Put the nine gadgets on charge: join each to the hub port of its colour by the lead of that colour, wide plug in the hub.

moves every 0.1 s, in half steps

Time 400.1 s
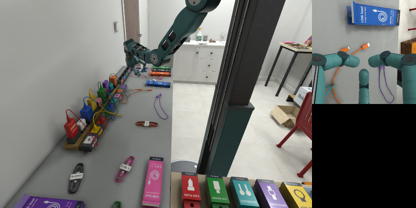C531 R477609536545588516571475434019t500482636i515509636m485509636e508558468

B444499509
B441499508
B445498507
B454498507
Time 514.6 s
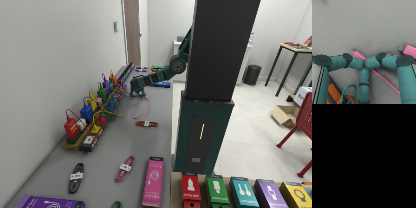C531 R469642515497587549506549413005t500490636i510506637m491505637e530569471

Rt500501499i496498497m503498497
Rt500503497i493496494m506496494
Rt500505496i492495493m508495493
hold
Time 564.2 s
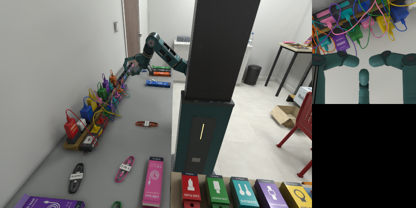C531 R458586481422561489457434438020t500482636i516509637m485509636e551576471

R512524569550448467500
R512526569546450463500
R512528567544448459500
R514530565540448458500
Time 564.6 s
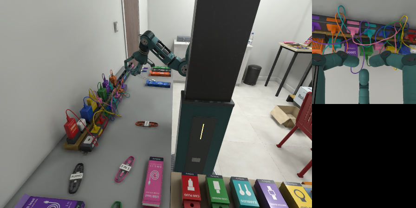C531 R461592495446583487474469409020t500482636i516509637m485509636e544574474

R516530563537448454500
R517532559533448452500
R517534557529446450500
R519536555527448450500
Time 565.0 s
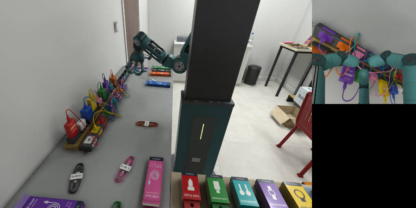C531 R466599508481598493505494400020t500482636i516509637m485509636e536571478

R519530545522458459500
R514524531514468469500
R509514516507482484500
hold
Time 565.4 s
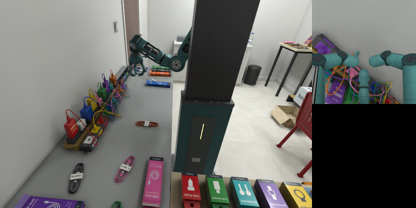C531 R469604514500600500523500403020t500482636i516509637m485509636e532569479

hold
hold
hold
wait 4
B502500500
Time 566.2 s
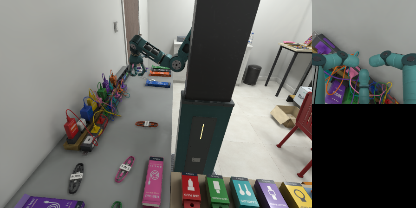C531 R469604514500600500523500403020t500482636i516509637m485509636e532569479

B509500500
R500500500 B519500500
B530500500
R500502508 B540500500
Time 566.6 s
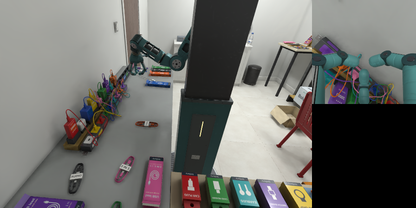C531 R470603519500600501523501403020t500482636i516509637m485509636e533569486

B549500500
B556500500
B562500500
B567500501
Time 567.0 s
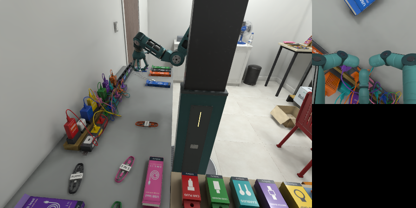C531 R472604542500600500523500403020t500482636i516509637m485509636e536569508

B570500501
B572500500
B572500500
B571500500
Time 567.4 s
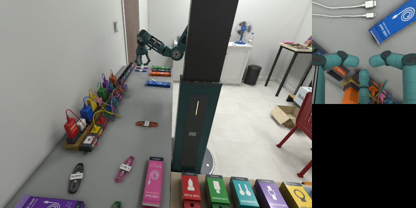C531 R475604568500600500523500403020t500482636i516509637m485509636e539569537

B568500500
B563500500
B556500500
B549500500
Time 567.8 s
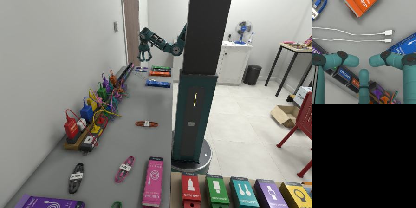C531 R478604598500600500523500403020t500482636i516509637m485509636e542569563

B541500500
B531500500
B521500500
B510500500
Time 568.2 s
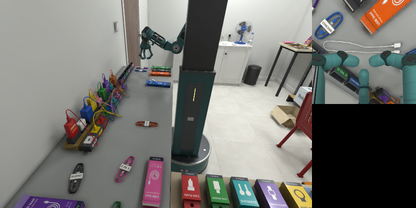C531 R480604612500600500523500403020t500482636i516509637m485509636e543569577

hold
hold
R484518505500500498500 B500500500
R467542520
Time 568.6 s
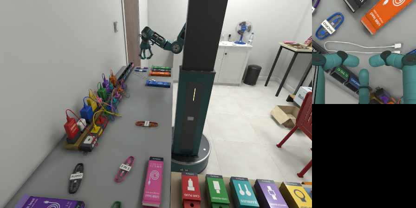C531 R479605612500600500523500403020t500482636i516509637m485509636e543569578

R450568535500500498500
R442584539
R446598533502500502500
R457604522502500504500
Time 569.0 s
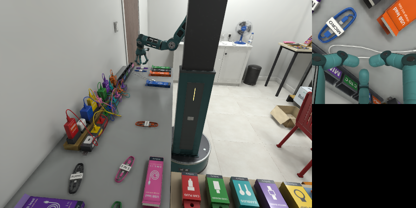C531 R468621619502600500523499403020t500482636i516509637m485509636e534564582

R477590511
R490568505500500504500
R498538502
hold
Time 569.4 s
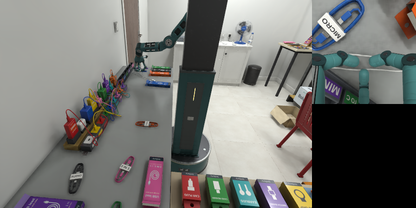C531 R465636621501600500523500403020t500482636i516509637m485509636e530561584

hold
hold
R502508500
R502518502
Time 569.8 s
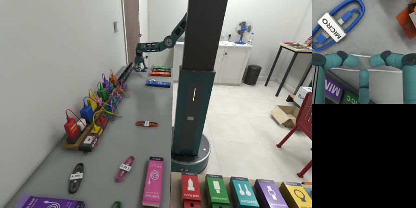C531 R465636621500600500523500403020t500482636i516509637m485509636e530561584

R502524504
R500524504500498500500
R500524504
R500522502
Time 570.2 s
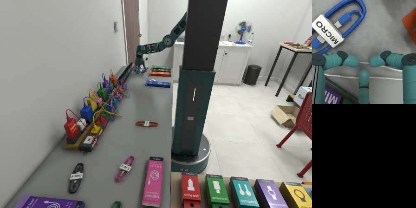C531 R465641621500600500524500403020t500482636i516509637m485509636e528559585

R500516500
R500510500t500502500i498499500m502499500
R500504500t500504500i496498500m504498500
hold
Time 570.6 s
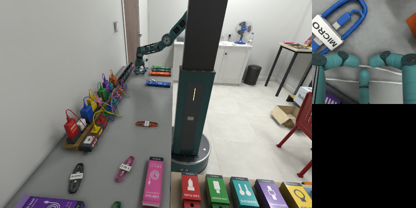C531 R465643621500600500524500403017t500483636i515508636m486508636e526558585

Rt500504500i496498500m504498500
Rt500504501i496498501m504498501
Ri496498501
Rt500504501i496498501m504498501
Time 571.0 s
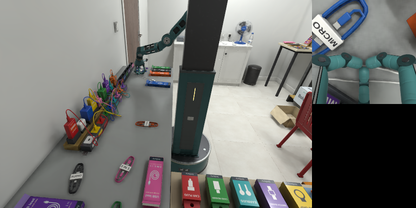C531 R465643622500600500524500403006t500488636i510506636m491505636e526558585

Rt500504500i496498500m504498500
Rt500505500i496498500m504498500
Rt500505500i495497500m505497500
Rt500500499
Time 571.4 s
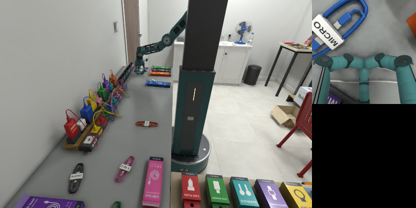C531 R465643622500600500524501403002t500491637i508505637m492504637e526558585

Rt500503498i497498498m503498498
Rt500507496i492496494m508496494
Rt500510493i489493490m511494490
Rt500510493i487493490m512493490
hold
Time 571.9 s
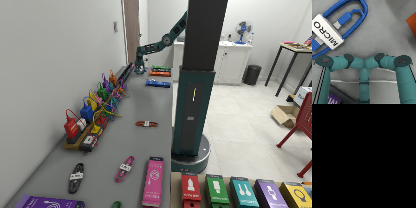C531 R465643622500600500524500403000t500492637i507504637m493504637e526558585

hold
hold
hold
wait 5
R502492496
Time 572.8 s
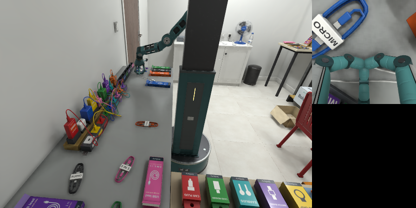C531 R465643622500600500524500403000t500492637i507504637m493504637e526558585

R500476494
R496466496
R496464496
R496448496
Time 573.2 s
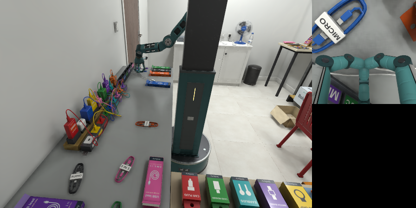C531 R465638621500600500524500403000t500492637i507504637m493504637e529560584

R496428494
R496418492
R494416492
R494416494
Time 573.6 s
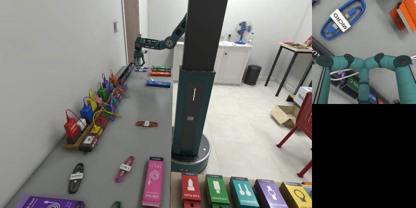C531 R464622619500600500524500403000t500492637i507504637m493504637e531562582

R494416494
R496418494500502498500
R496418492502502496500
R496416492506500494500
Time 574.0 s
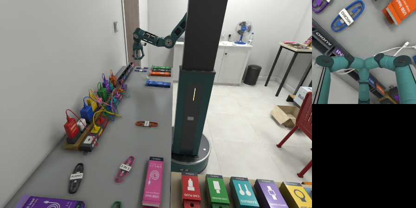C531 R463605618501600501523501403000t500492637i507504637m493504637e529560582

R498416492509500489500
R501416490513500485500
R501416490515500483500
R503416488519500481500
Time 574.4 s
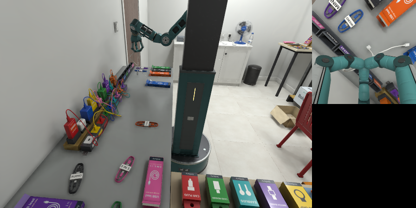C531 R463587616509599510524507403000t500492637i507504637m493504637e522555580

R503416490523500481500
R505416488525500483500
R505416488525498487500
R509420487526498493500
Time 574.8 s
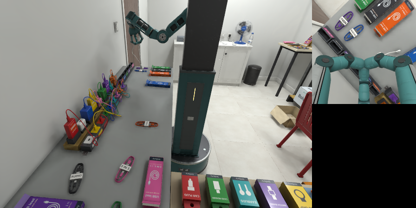C531 R464570614521594526526520406000t500492637i507504637m493504637e515549576

R515422487526498499500
R527426484524496507500
R537428482523496511500
R545432481519496513500
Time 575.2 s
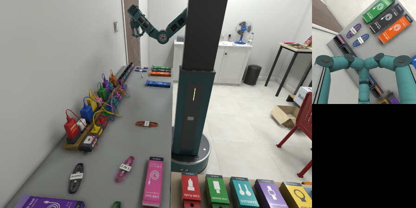C531 R469554612516589543527537411000t500492637i507504637m493504637e516551570

R545436479517496511500
R541446482513496509500
R533454486510498507500
R525464491
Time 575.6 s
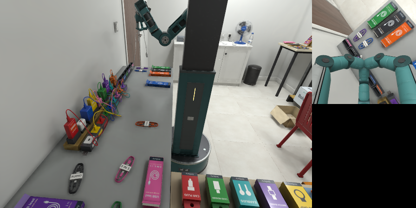C531 R477542608508585551526548416000t500492637i507504637m493504637e518553566

R518474491502500502500
R510486495
hold
hold
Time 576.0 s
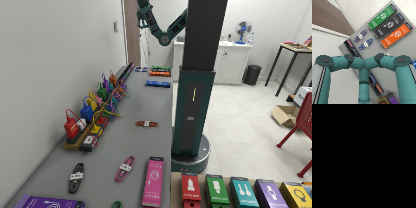C531 R479539607507585552525549417000t500492637i507504637m493504637e518552565

hold
hold
hold
R500498502
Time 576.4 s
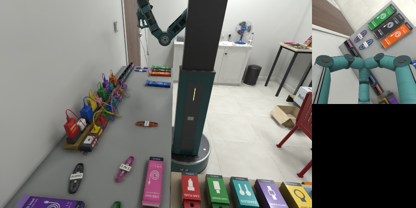C531 R479539607507585552525549417000t500492637i507504637m493504637e517552565

hold
hold
hold
R500500500
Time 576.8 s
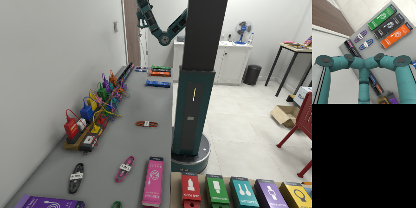C531 R479538608507585552525549417000t500492637i507504637m493504637e517552565

hold
hold
hold
hold
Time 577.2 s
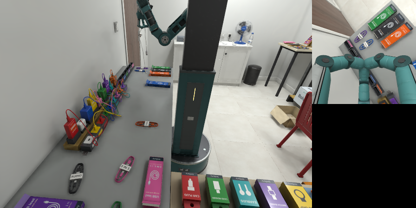C531 R479539608507585552525549417000t500492637i507504637m493504637e517552565

hold
hold
hold
hold
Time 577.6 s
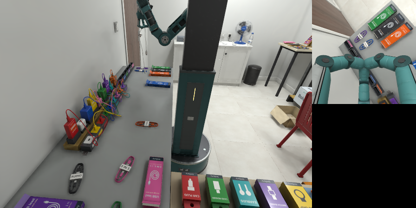C531 R479539608507585552525549417000t500492637i507504637m493504637e517552565

hold
hold
hold
hold
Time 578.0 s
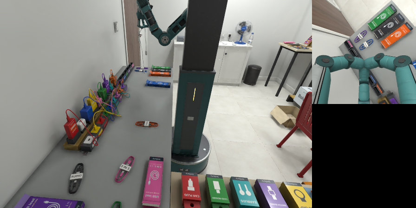C531 R479539608507585552525549417000t500492637i507504637m493504637e517552565

hold
hold
hold
hold
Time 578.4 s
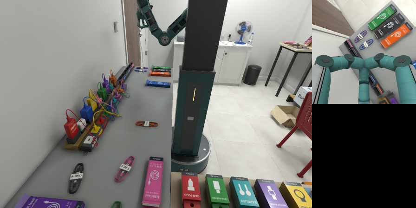C531 R479539608507585552525549417000t500492637i507504637m493504637e517552565

hold
hold
hold
hold
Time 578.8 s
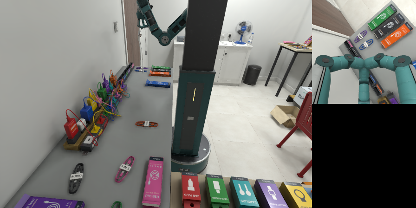C531 R479539608507585552525549417000t500492637i507504637m493504637e517552565

hold
hold
hold
hold
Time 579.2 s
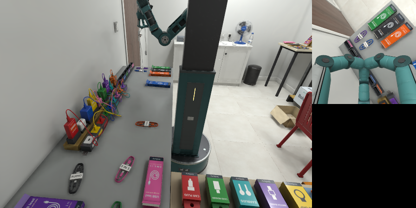C531 R479539608507585552525549417000t500492637i507504637m493504637e517552565

hold
hold
hold
hold
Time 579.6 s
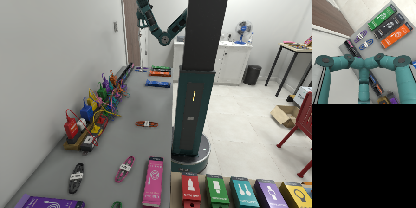C531 R479539608507585552525549417000t500492637i507504637m493504637e517552565

hold
hold
hold
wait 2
B499500500
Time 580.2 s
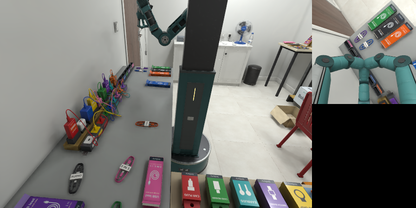C531 R479539608507585552525549417000t500492637i507504637m493504637e517552565

B489500502
B474500505
R500498494502500500500 B458500508
B450500509
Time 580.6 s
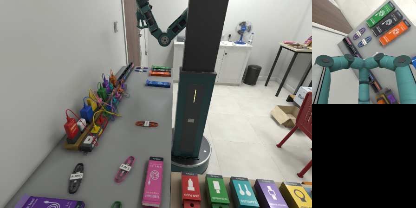C531 R478539600507585552526549417000t500492637i507504637m493504637e516552555

B451500509
B462500507
B480500505
R503504522 B491500502
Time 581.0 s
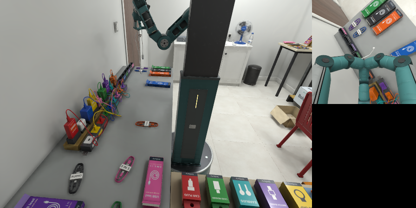C531 R475538577506584554528550418000t500492637i507504637m493504637e514552538

B491500500
B480500499
B468500499
B457500500
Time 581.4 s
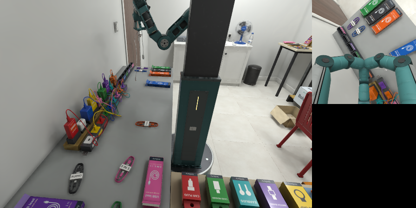C531 R475539576506585552528549417000t500492637i507504637m493504637e514552531

B448500500
B441500500
B436500500
B432500500
